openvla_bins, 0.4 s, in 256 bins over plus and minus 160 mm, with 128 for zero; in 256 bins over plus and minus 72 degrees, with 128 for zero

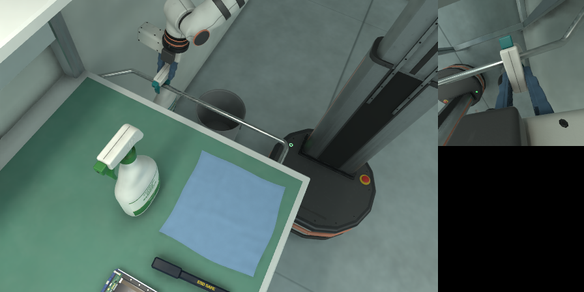R -141 -207 913, -26 50 83, -87 -49 3, 24. Camera 1523, 9 -46 -89

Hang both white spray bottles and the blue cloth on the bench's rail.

126 129 140 109 122 126 0
